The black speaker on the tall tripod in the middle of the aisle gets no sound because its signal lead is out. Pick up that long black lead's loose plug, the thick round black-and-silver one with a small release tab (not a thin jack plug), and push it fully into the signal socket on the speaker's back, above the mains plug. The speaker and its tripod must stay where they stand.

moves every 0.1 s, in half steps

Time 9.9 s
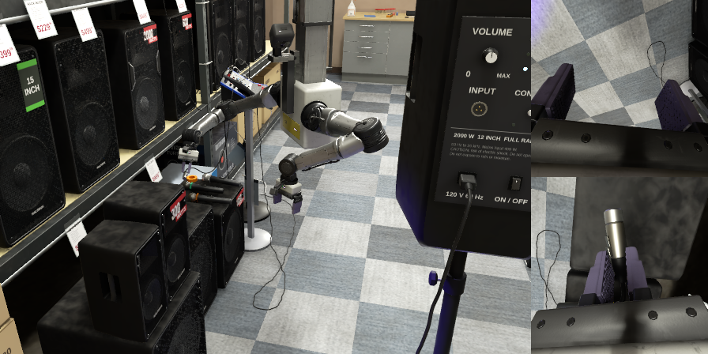C525 R400756814484588454403479493018e446707907 L518738688493600500433495574094e590654665

R514396508503512523500
R511414506501510518500
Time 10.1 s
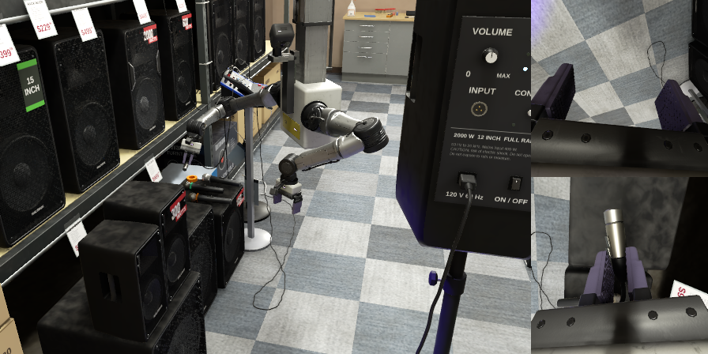C525 R402745815475586456405470497018e446703910 L518738688493600500433495574094e590654665

R507438504501508513500
R504468501501504507500
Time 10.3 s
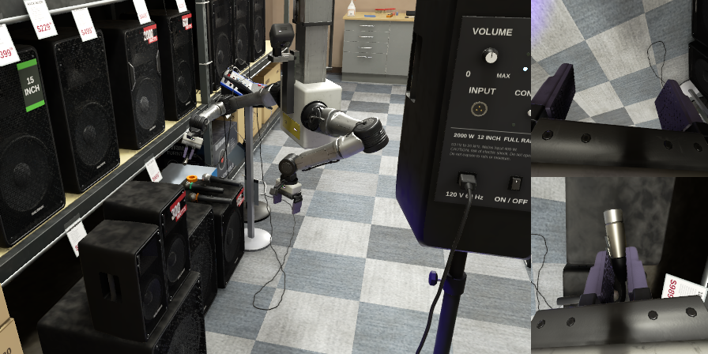C525 R403737816468585458406465500018e446700912 L518738688493600500433495574094e590654665

hold
R500498500
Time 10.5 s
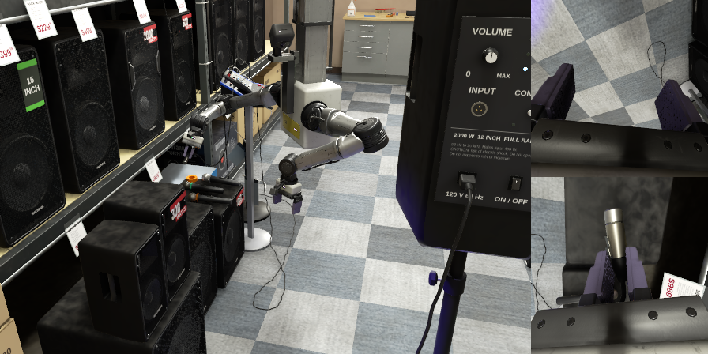C525 R403737816468585458407464500018e446700912 L518738688493600500433495574094e590654665

hold
hold
hold
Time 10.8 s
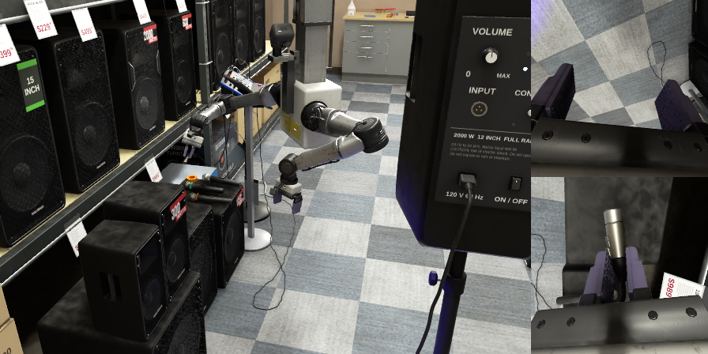C525 R403736816468585458407464500018e446700912 L518738688493600500433495574094e590654665

hold
R500496500 L500496500
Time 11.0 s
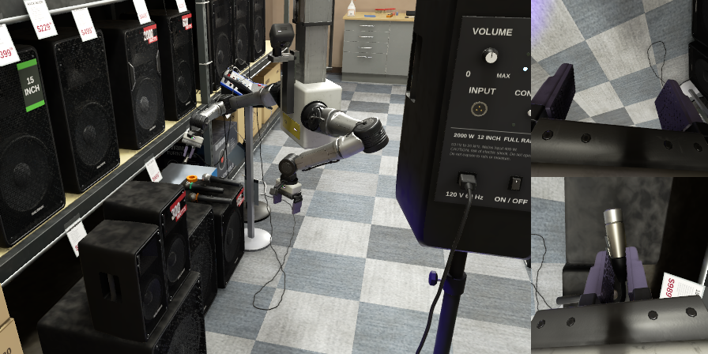C525 R403736816468585458407465500018e446700912 L518738688493600500433495574094e590654665

R500490500e500486500 L500490500e500490500
R500480500e500476500 L500480500e500480500
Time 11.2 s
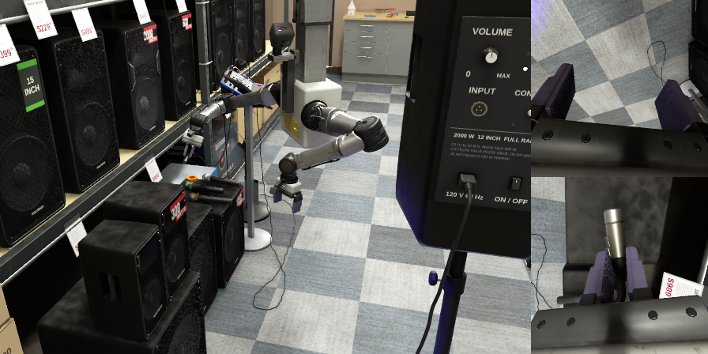C525 R403736816468585458406465500018e446699912 L519737688493600500433495574094e591653665

R500470500e500468500 L500470500e500470500
R500464500e500464500 L500464500e500464500
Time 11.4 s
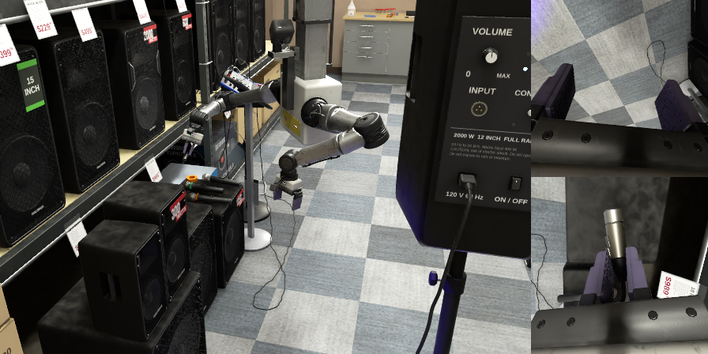C525 R403732816468585458407464500018e446695912 L518734688493600500433495574094e591650665

R500456500e499458499 L500456500e500456500
R500450500e499456499 L499450499e501452501
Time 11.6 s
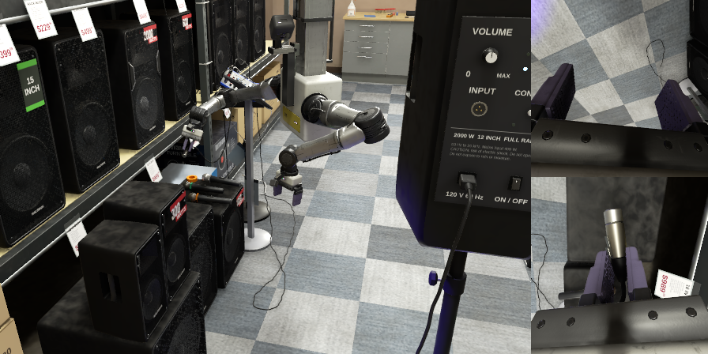C525 R403726816468585458407464500018e446691912 L518728688493600500433495574094e591645665

R500450500e499456499 L499450499e501454501
R500454500e499456499 L500454500e501456501
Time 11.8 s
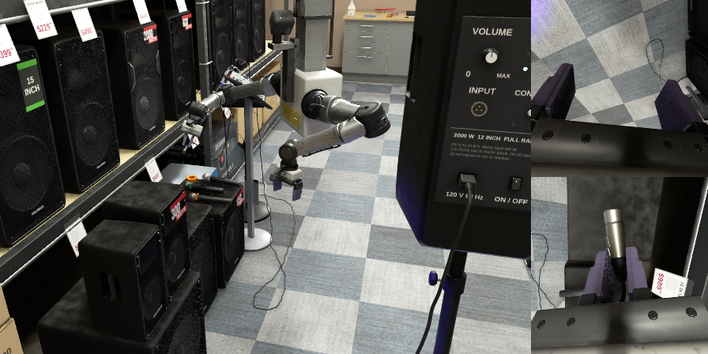C525 R403721816468585458407464500018e446686912 L518722688493600500433495574094e591640665

R500458500e499458499 L501458501e500458500
R500458500e500458500 L500458500e500458500
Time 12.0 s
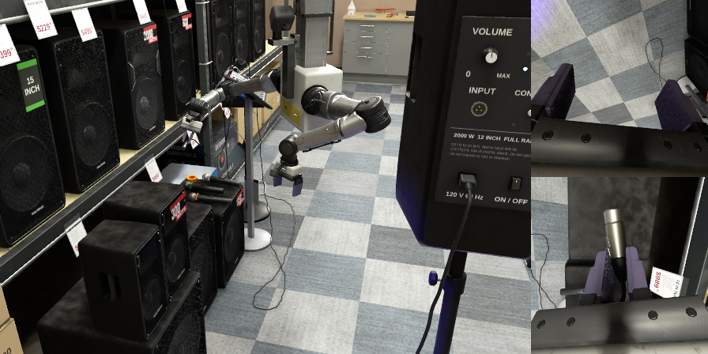C525 R403716816468585458407464500018e446681912 L518718688493600500433495574094e591635666

R500456500e500458500 L500458500e500458500
R500460500e500458500 L500460500e500460500
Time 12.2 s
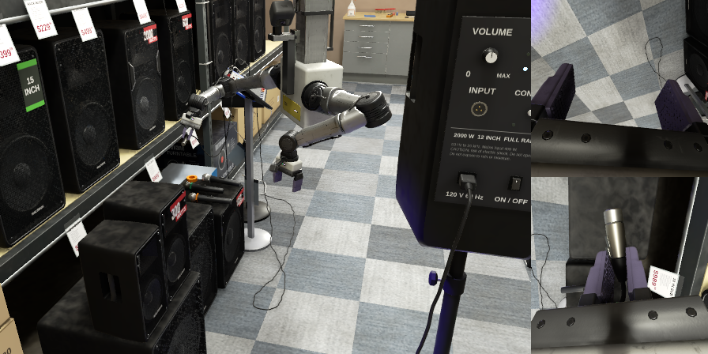C525 R403712816468585458407464500018e446677912 L518713688493600500433495574094e591631666

R500462500e500460500 L500462500e499460499
R500460500e500458500 L500460500e500458500
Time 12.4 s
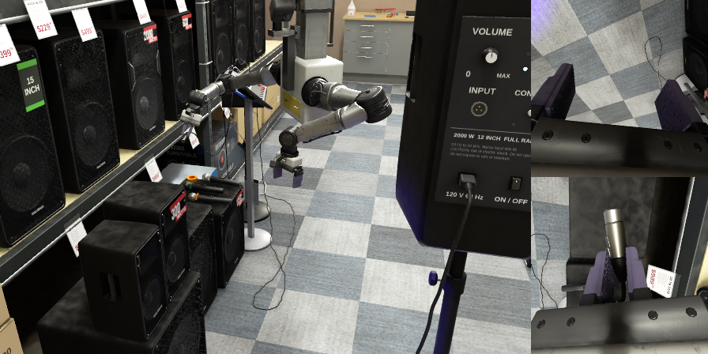C525 R403708816468585458407464500018e446672912 L518709688493600500433495574094e591627666

R500458500e500460500 L500460500e500460500
R500460500e500460500 L500460500e500460500
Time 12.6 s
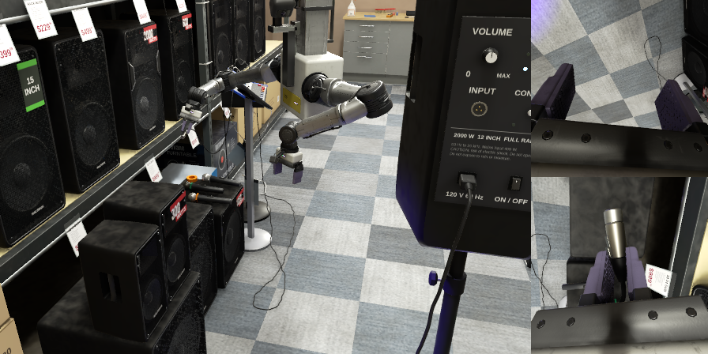C525 R403703816468585458407464500018e446668912 L518704688493600500433495574094e591622666

R500458500e500460500 L500458500e500458500
R500458500e500458500 L500458500e500458500
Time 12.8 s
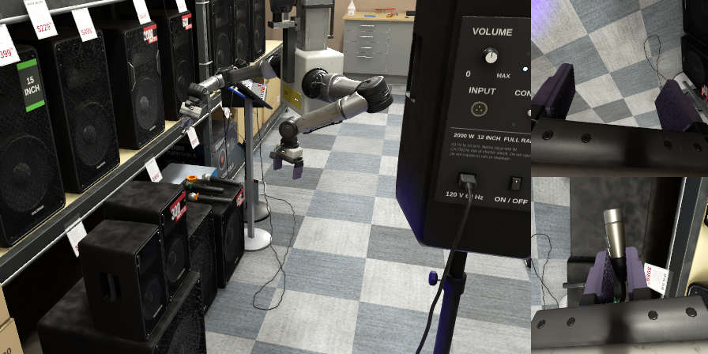C525 R403700816468585458407464500018e446664912 L518701688493600500433495574094e591618666

R500460500e500458500 L500460500e500460500
R500458500e500458500 L500460500e500460500
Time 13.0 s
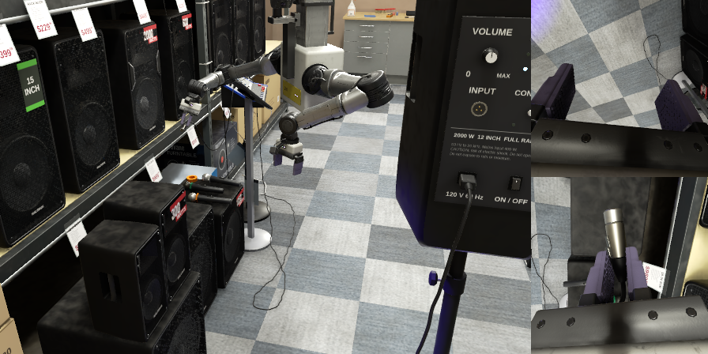C525 R403694816468585458407464500018e446659912 L518696688493600500433495574094e591613666

R500460500e500460500 L500460500e500460500
R500460500e500460500 L500458500e500460500
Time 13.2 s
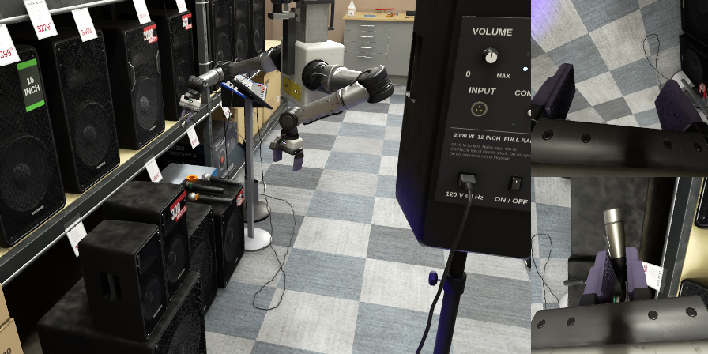C525 R403690816468585458407464500018e446655912 L518691688493600500433495574094e591609666

R500458500e500458500 L500458500e500458500
R500458500e500458500 L500460500e499458499
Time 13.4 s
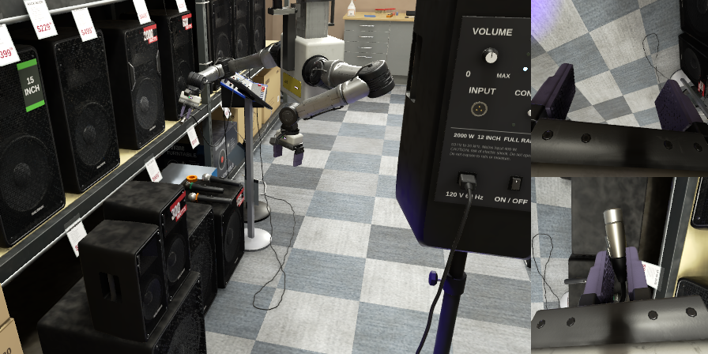C525 R403685816468585458407464500018e446650912 L519687688493600500433495574094e591604666

R500456500e500456500 L500458500e500458500
R500456500e500456500 L500456500e500458500
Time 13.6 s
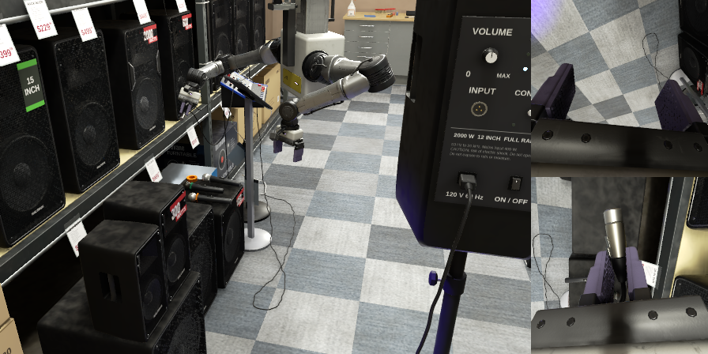C525 R403681815468585458407464500018e446646912 L519682688493600500433495574094e591600665

R500456500e500456500 L500456500e500456500
R500458500e500458500 L500458500e499456499
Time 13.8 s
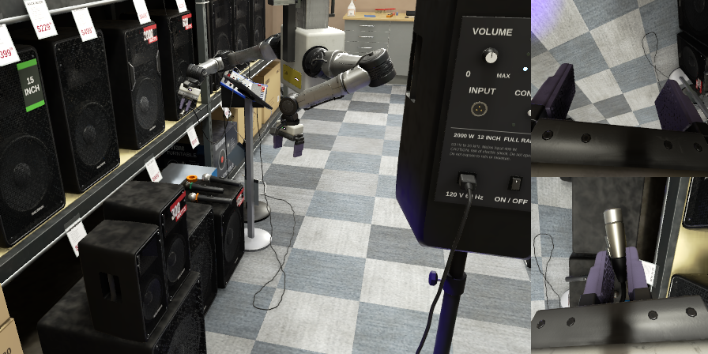C525 R403677816468585458407464500018e446641912 L519678688493600500433495574094e591595666

R500458500e500456500 L500458500e499456499
R500460500e500456500 L500460500e499458499
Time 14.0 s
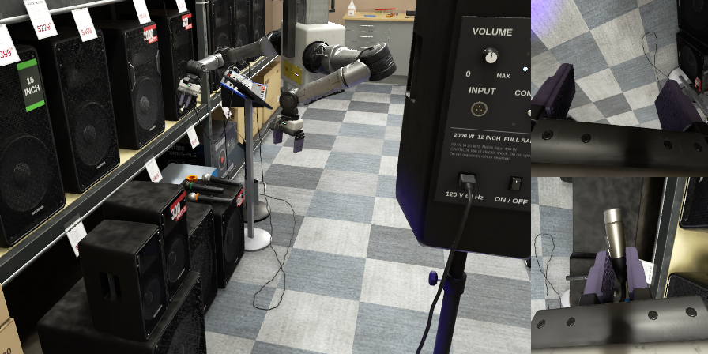C525 R403673815468585458406465500018e446636912 L519674688493600500433495574094e591590665

R500466500e500460500 L500466500e497464497
R500474500e500470500 L500474500e497472497
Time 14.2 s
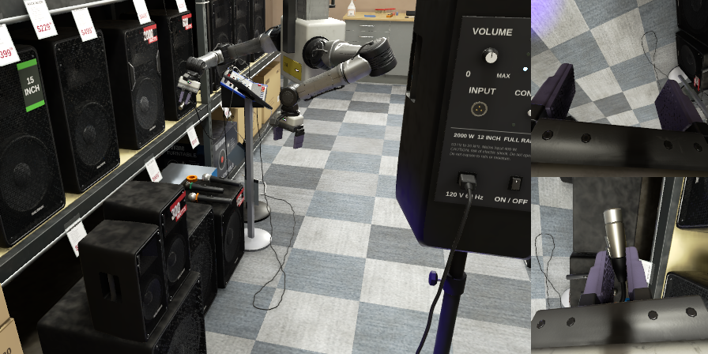C525 R403668815468585458406465500018e446632912 L519669688494600500433495574094e591586665

R500482500e500482500 L500484500e499484499
Le500494500
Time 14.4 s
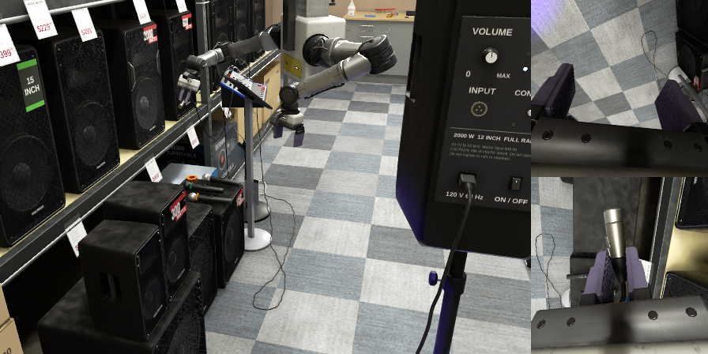C525 R403667815468585458406465500018e446630912 L519668688493600500433495574094e590584665

hold
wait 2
B500501501
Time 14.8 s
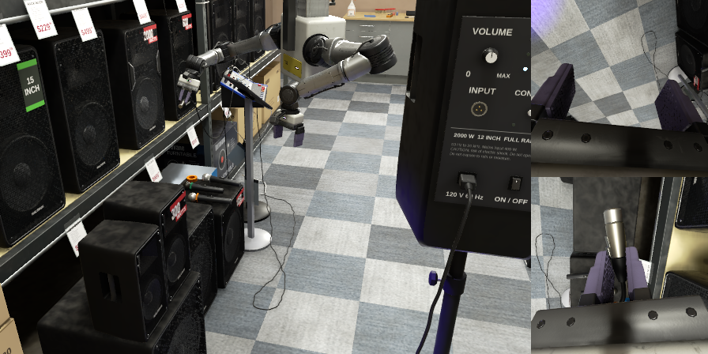C525 R403667815468585458407465500018e446630912 L519668688493600500433495574094e590584665

B501502504
L499498499 B503504509
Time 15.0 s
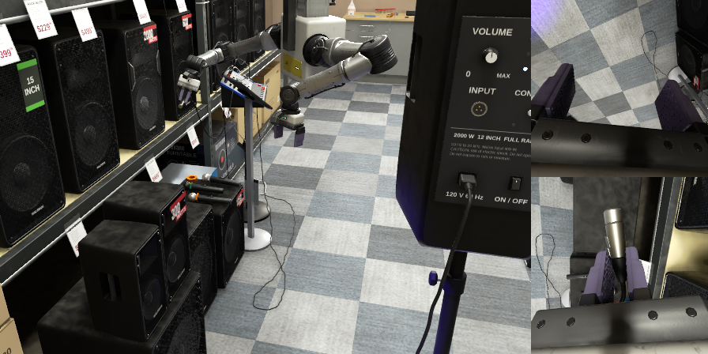C525 R403667815468585458407465500018e446630911 L519668688493600500433495574094e591584665

B504506514
B506508519
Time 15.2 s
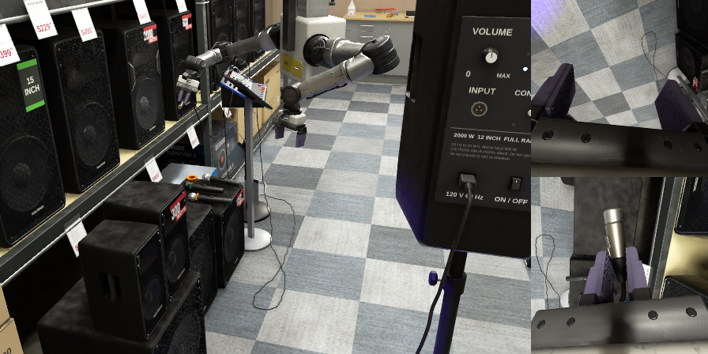C525 R403667810469585457407464498018e443630908 L521668686493600500431495572094e594584664

B508510524
B509512530
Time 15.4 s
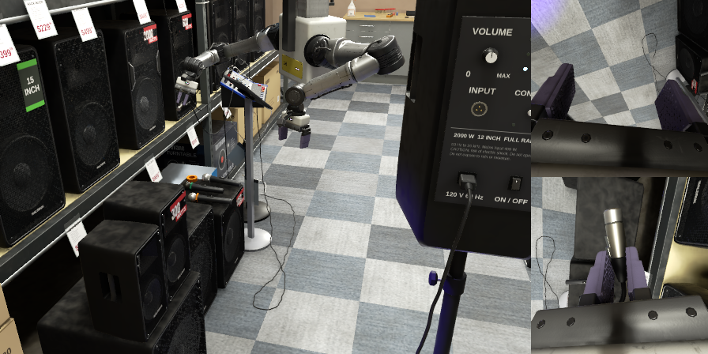C525 R402667803470585456407464495018e439630901 L524668682493600500429495570094e598584663

L501498499 B511515534
B514517539
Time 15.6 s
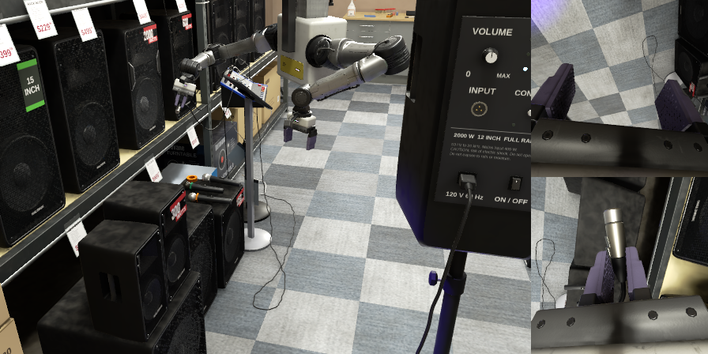C525 R402667792473585455407465490018e434630892 L530668678493600500425495566094e604584663

B517519543
B520521547
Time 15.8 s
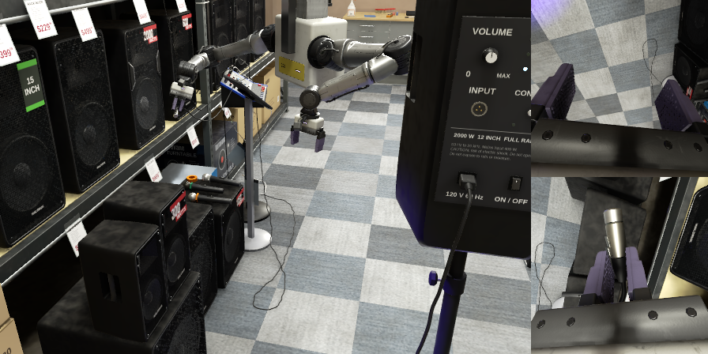C525 R401667777475585453408464484018e427630879 L536668671493600499421495561094e611584661

B523524552
B527526556
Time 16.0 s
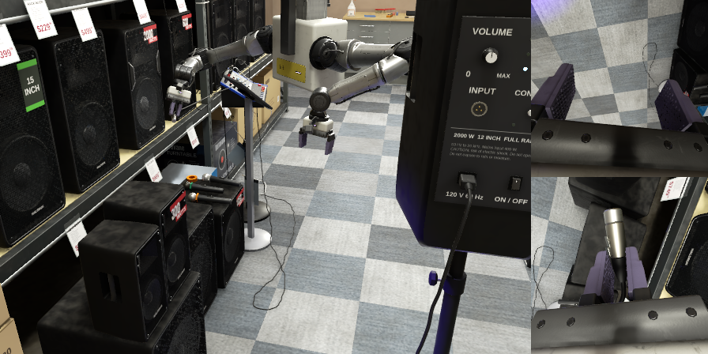C525 R401667765478585452409465479018e419630863 L542668667493600499418495557094e620584660

B532527560
B536528563
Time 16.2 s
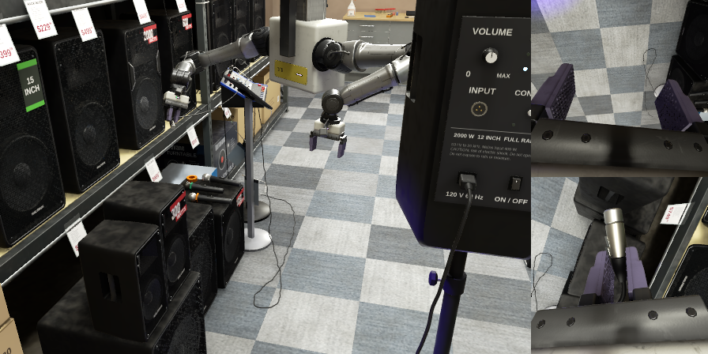C525 R402667739484585450412465469018e411630844 L553668657494600498412495548094e629584659

B539529566
B544529569
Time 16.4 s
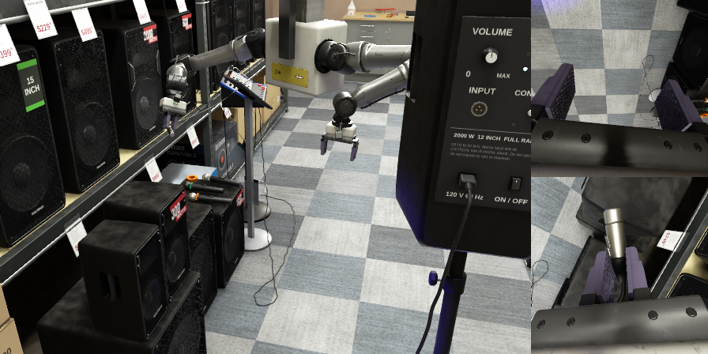C525 R403667722487585449414465463018e403630820 L560668650494600498409495541094e638584658

B550528572
B555528575
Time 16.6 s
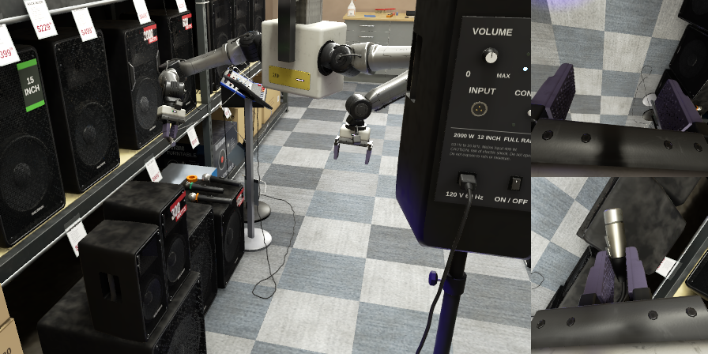C525 R407667696493585448418465454018e395630794 L571668642494600497405495531094e646584658

B559527577
B563524579
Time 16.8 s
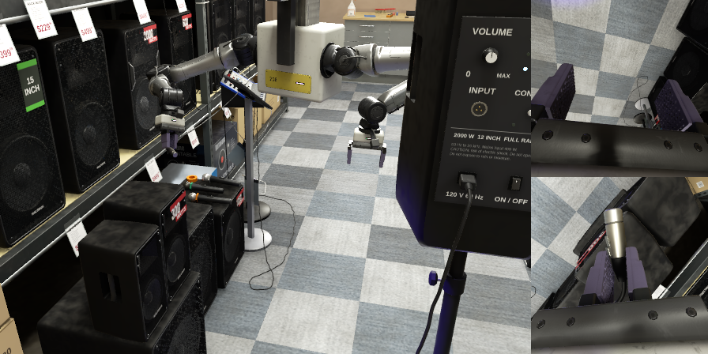C525 R414667662500585447426465443018e388630764 L583668632495600496402495517094e654584658

B566521580
B570518582
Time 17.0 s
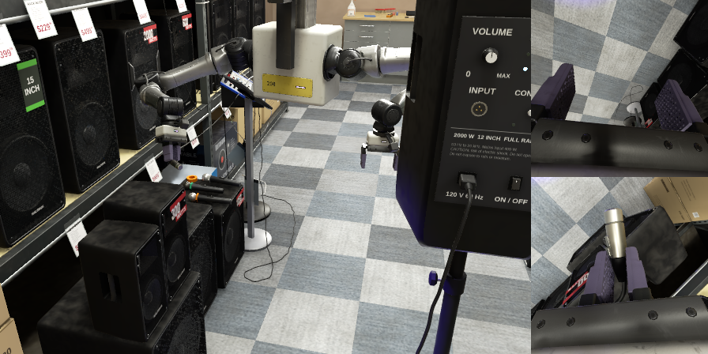C525 R421667634507585448433465434018e384630732 L592668624495600496400495505094e660584659

B573513583
B575509584
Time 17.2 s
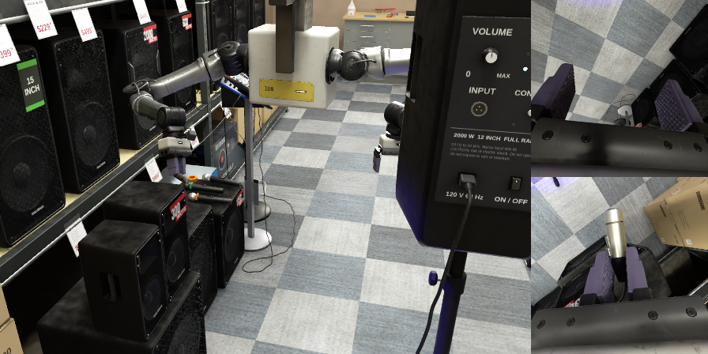C525 R430667606513585449442465427018e380630699 L602668618496600495400495493094e664584660

B576505583
B576500583
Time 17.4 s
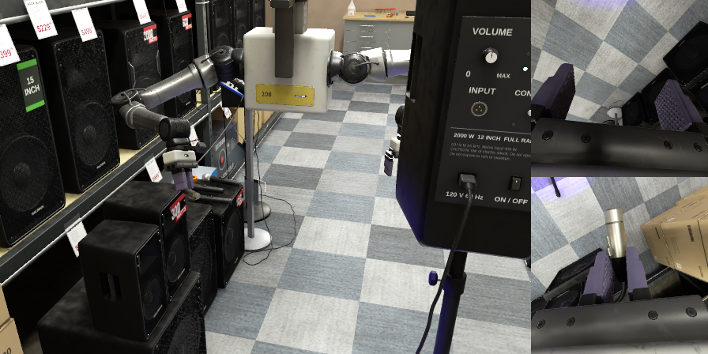C525 R440667579519585451451465420018e380630665 L609668612496600494402495480094e666584662

B575495583
B573490583
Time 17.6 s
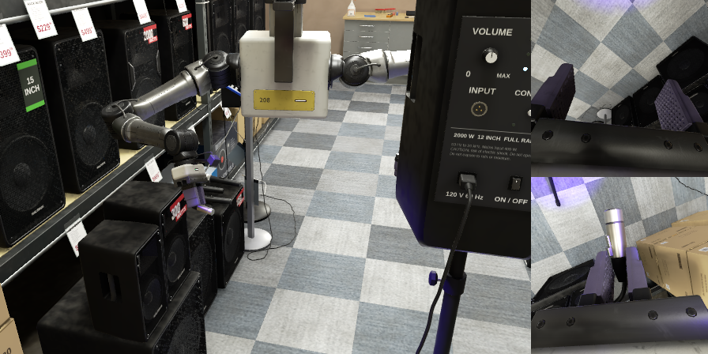C525 R449667560524585453459465416018e381630632 L614668609497600494404495471094e665584665

B571486583
B569482582
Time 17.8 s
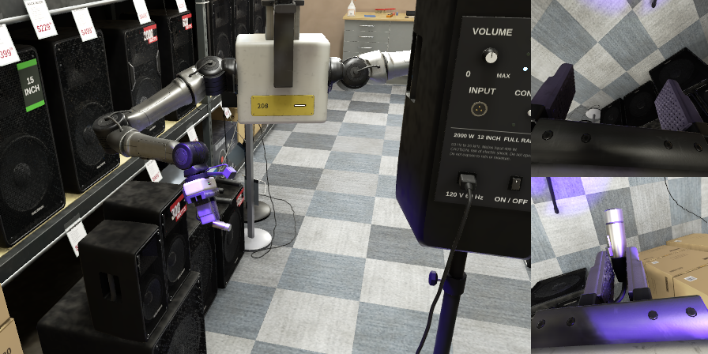C525 R465667532531585457473465410018e385630601 L620668606498600494410495457094e662584669

B565479580
B560476577
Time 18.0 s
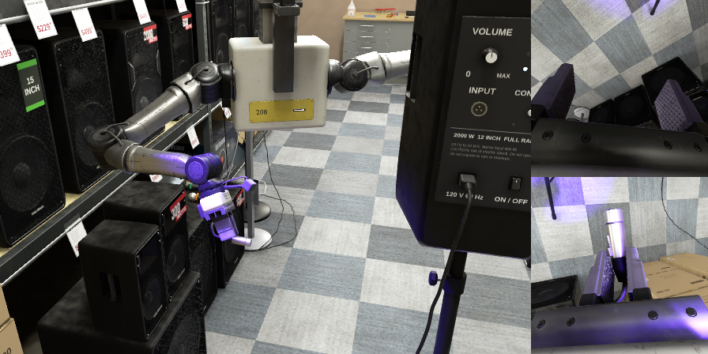C525 R478667513536585461484465408018e390630571 L623668605499600493416495446094e657584673

B555474575
B551473573
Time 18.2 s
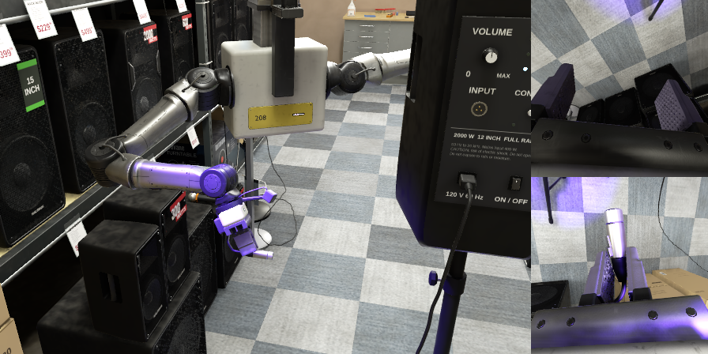C525 R488667501539585464492465407018e397630546 L624668606499600493421495439094e651584677

B546471571
B541471568
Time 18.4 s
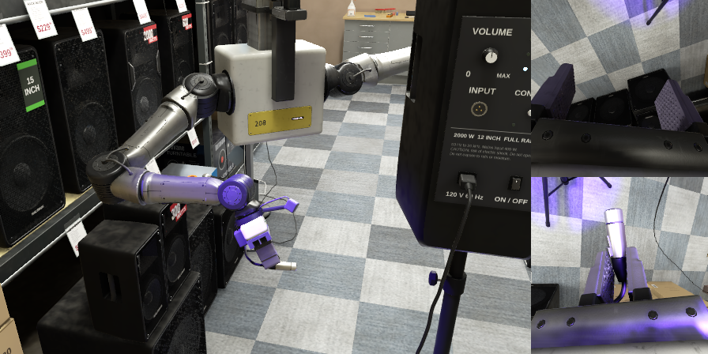C525 R500667489543585469502465406018e405630524 L625668607500600493428495431094e643584681

B537472565
B532473561
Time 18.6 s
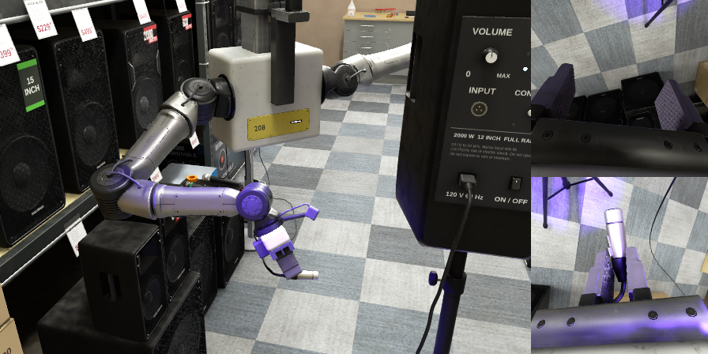C525 R515667477546585474513465407018e413630505 L624668610501600493437495423094e635584685

B527474558
B523476554
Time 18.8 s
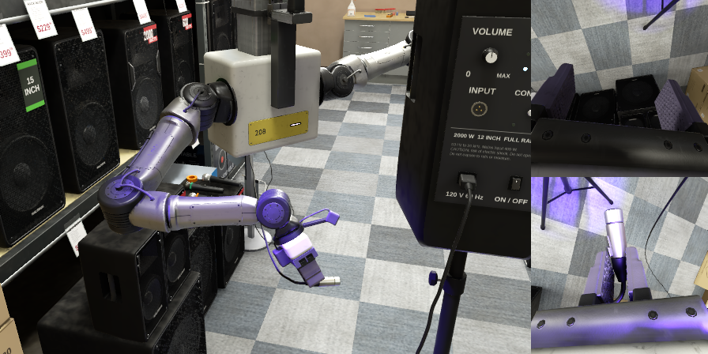C525 R523667472548585478520465409018e422630490 L623668613501600493442495418094e627584689

B520478550
B517479546
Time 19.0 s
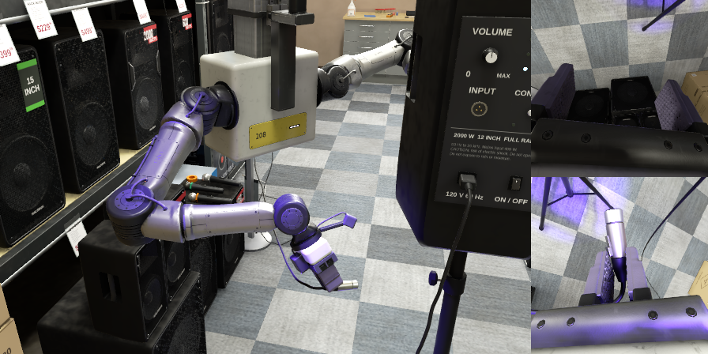C525 R535667468550585482528465411018e430630478 L620668617502600494450495413094e619584693

B514481541
B511484536
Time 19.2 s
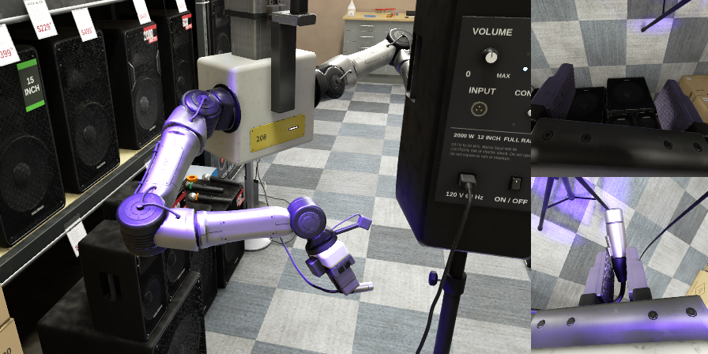C525 R542667466551585486534465413018e437630470 L618668620502600494456495410094e612584695

B509487532
B507489527
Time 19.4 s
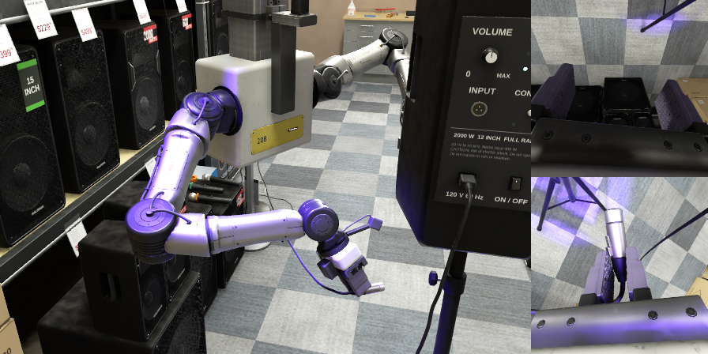C525 R548667465552585488538465415018e442630464 L616668623503600494461495408094e607584698

B505491522
B504493517
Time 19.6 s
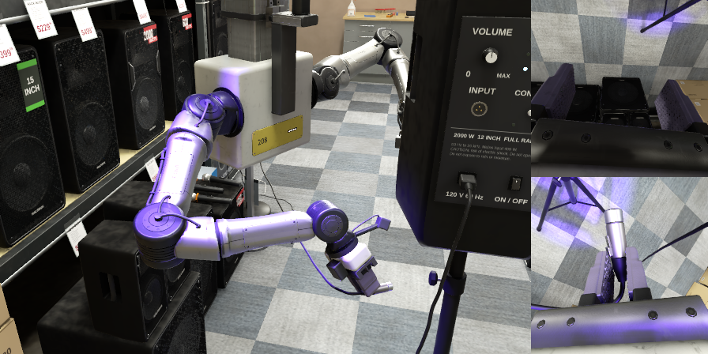C525 R552667465552585490541465416018e447630460 L614668625503600494464495407094e602584699

B503495512
B502497507
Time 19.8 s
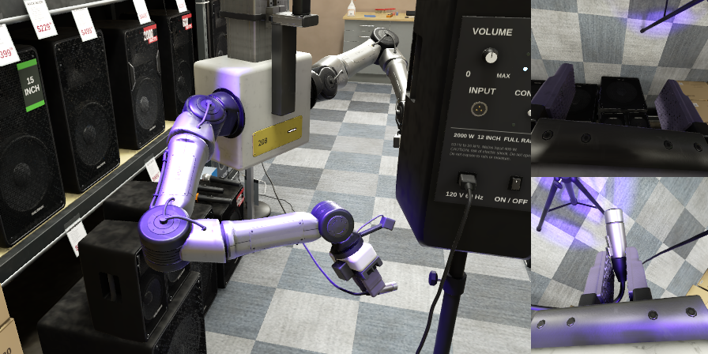C525 R554667465552585491543465417018e449630458 L614668626503600494465495406094e600584700

hold
hold
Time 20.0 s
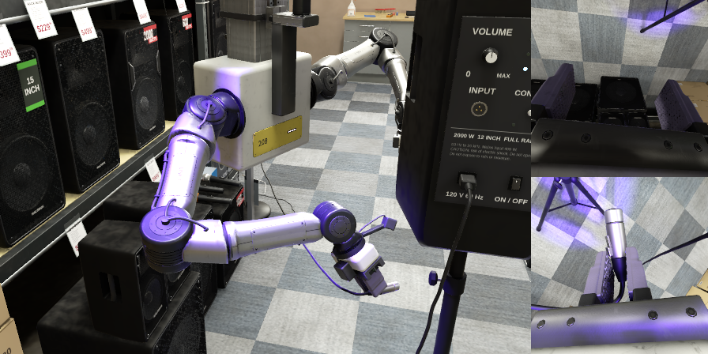C525 R555667465552585491543465417018e450630457 L613668626503600494466495406094e600584700

hold
R500500500500500500500
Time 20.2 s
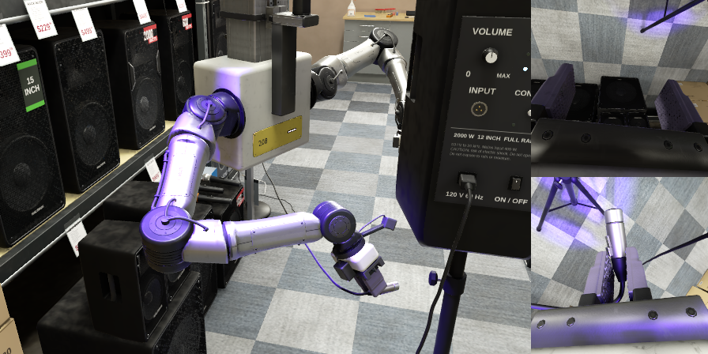C525 R555667465552585491543465417018e449630457 L613668626503600494466495406094e600584700

hold
hold
